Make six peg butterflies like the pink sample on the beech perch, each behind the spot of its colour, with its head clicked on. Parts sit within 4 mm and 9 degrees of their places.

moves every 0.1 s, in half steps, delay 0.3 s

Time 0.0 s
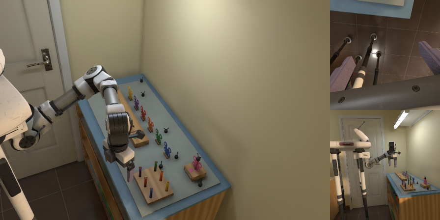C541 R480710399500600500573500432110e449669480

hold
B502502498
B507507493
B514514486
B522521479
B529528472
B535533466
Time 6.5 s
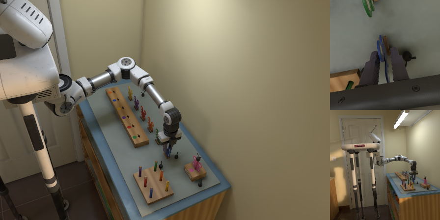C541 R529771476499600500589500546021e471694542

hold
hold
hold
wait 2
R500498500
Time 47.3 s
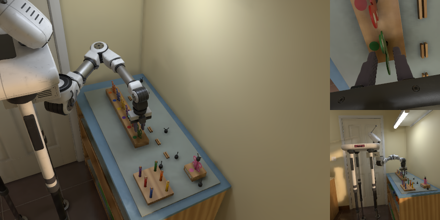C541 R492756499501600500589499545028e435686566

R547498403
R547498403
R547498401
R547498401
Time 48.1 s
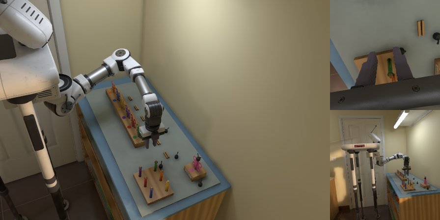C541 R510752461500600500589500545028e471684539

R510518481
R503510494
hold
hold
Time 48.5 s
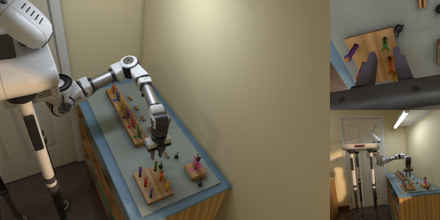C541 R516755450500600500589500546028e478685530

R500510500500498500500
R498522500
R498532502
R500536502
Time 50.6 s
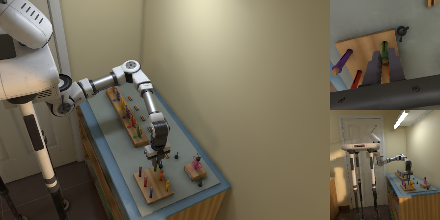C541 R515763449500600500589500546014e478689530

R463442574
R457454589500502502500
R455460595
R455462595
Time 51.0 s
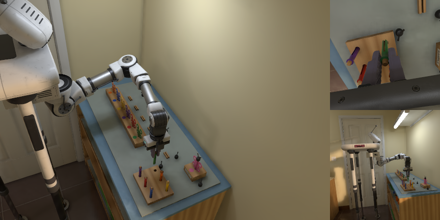C541 R512750457501600500589499546014e470683539

R456462593
R454462593
R456464593
R459470588
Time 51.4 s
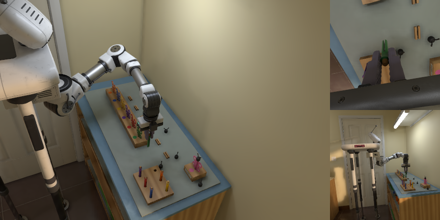C541 R503741476501600499589500546014e453680554

R463482576
R476504550
R489522526
R496520509
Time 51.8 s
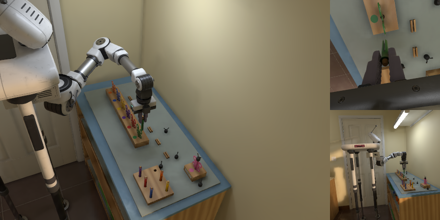C541 R494734494501600499589500546014e434680564

hold
hold
hold
R502512500
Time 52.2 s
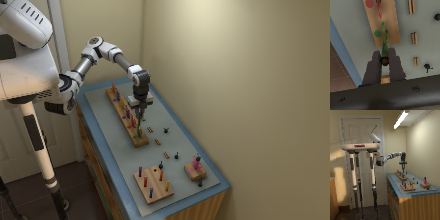C541 R491737500500600500589500546014e431682566

R504524503500500498500
R502536502
R500540500
R500538500
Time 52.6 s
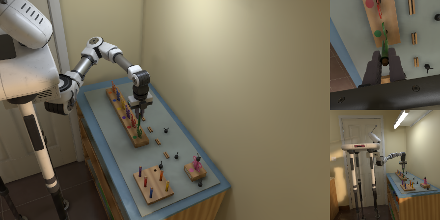C541 R492739500500600500589500546014e431682566

R502532500
R502536500
R500546500
R500548500
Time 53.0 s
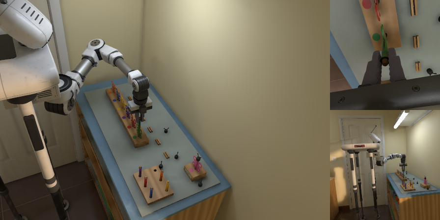C541 R492746500501600500589499546014e431686567

R500542502
R502536500
R500532500
R500520500
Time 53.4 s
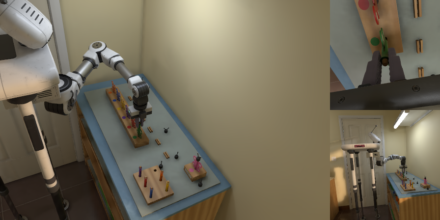C541 R492755500501600500589499546014e432690567

hold
hold
hold
R500502500500500500515
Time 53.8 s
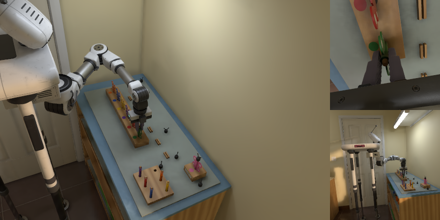C541 R492760500501600500589499546014e433692568

hold
hold
hold
hold
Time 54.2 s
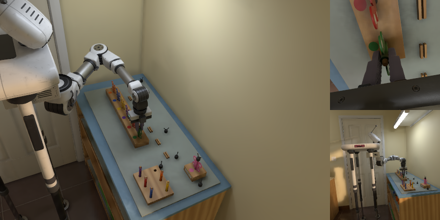C541 R492760500501600500589499546014e433692568

hold
R500490500
R500474500
R505456493
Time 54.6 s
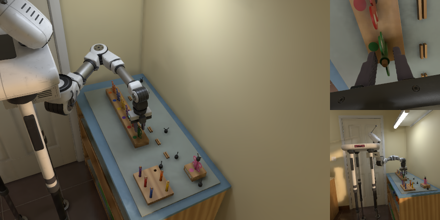C541 R492760500501600500589499546029e433692568

R510440478
R523446452
R537468424
R547490403
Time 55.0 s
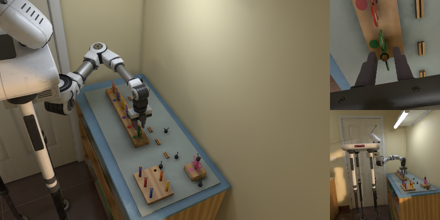C541 R492754499501600500589499546029e434688566

R550502398
R550506396e603504428
R550506398
R550506398
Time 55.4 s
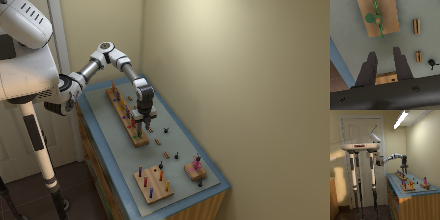C541 R500748483501600500589499546029e453684556

R550506398
R548504397
R548504397
R550506398
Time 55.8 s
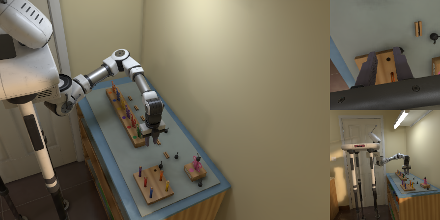C541 R510750462500600500589500546029e471685539

R550506398
R547506403
R543508411
R535514431
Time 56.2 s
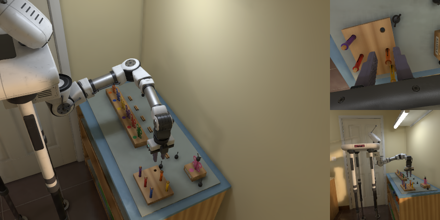C541 R521751441500600500589500546029e484687519

R522522457
R512520482
R503512494
hold
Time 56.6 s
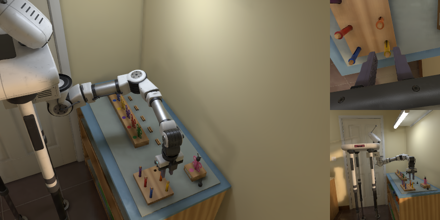C541 R529753424500600500589499546029e489689504

R500500500
hold
R502504500
R502514502
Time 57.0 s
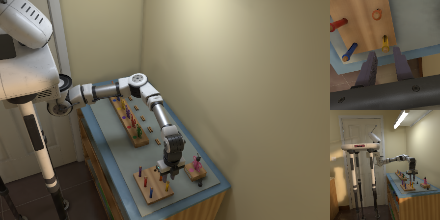C541 R530755423501600500589499546029e490690503

R502526502500498502500
R500536502
R500538500500500500500
R500534500
R500524500
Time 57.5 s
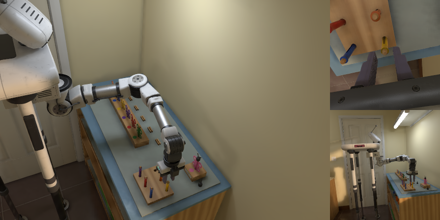C541 R530759423500600500589500546029e490693503

R500512500
R500504500
hold
R500500500500500500472
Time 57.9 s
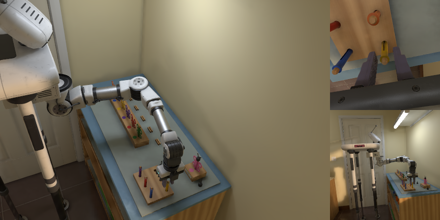C541 R530765423500600500589500546029e491695503

hold
hold
hold
hold
hold
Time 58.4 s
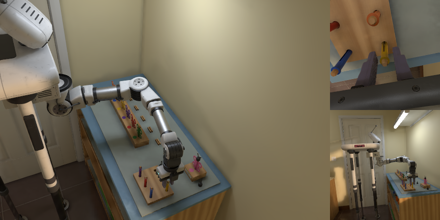C541 R530765423500600500589500546015e491695503

R500490500
R500474500
R498448500
R498424500
R495408507
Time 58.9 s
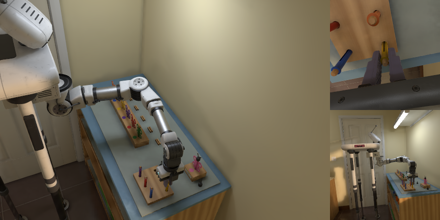C541 R530764423500600500589500546014e490694503

R488402522
R477416548
R463446576
R453474597
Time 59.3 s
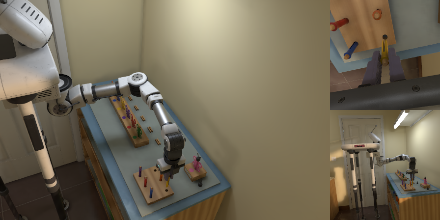C541 R529748424501600500589499546014e488685505

R448488604
R447494606
R447496606e439502598
R447494606
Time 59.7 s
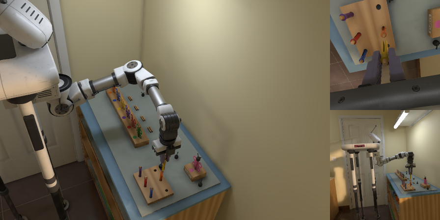C541 R521738440501600500589499546014e480680523

R447494606
R447494606
R448496604
R448494604
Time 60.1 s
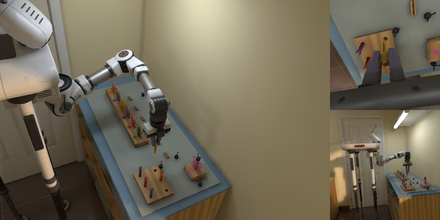C541 R510736462501600500589499546014e465680543

R447494606
R447494606
R447494606502502502500
R448494604
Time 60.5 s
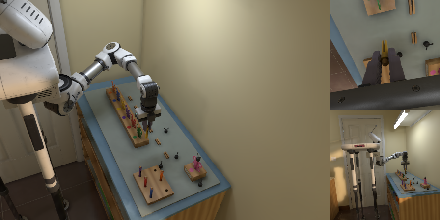C541 R500735483501600499589499546014e446681559

R448492604
R447492606
R447494606
R448494604e380500510
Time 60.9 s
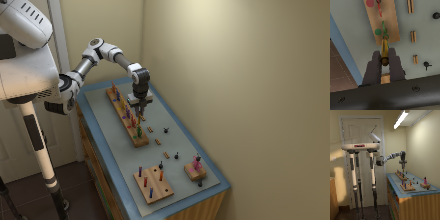C541 R489734504501600500589499545014e423685569

R448494604500500500500e384494498
R448492604e389498493
R447492606e395490484
R450498601e408490481
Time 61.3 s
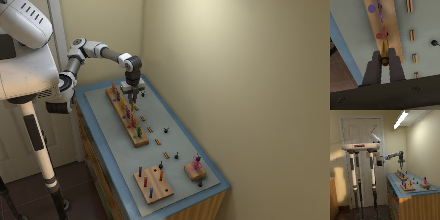C541 R478732526501600500589499545014e398687572

R454510591e426506484
R467522567
R480534539
R493532513
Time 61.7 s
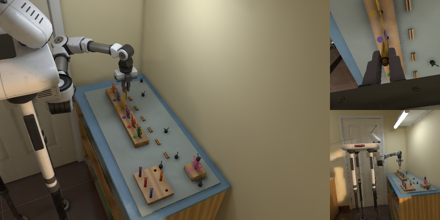C541 R467731547501600500589499545014e379687569

R500516502
hold
R500500500
hold
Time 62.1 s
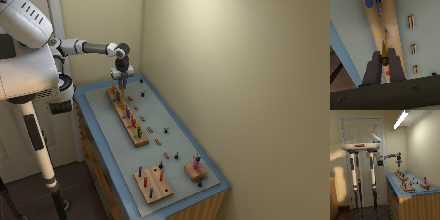C541 R464737554501600500589499545014e376691568

R500506500
R502516500
R502528500500502498500
R500538500
R500540500500500500500
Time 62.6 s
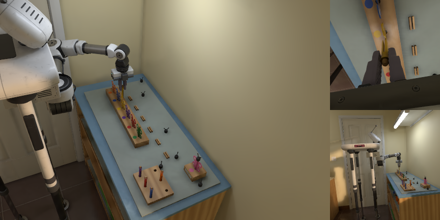C541 R464739554501600500589499545014e376691568

R500534500
R500534500
R500542502
R500548502
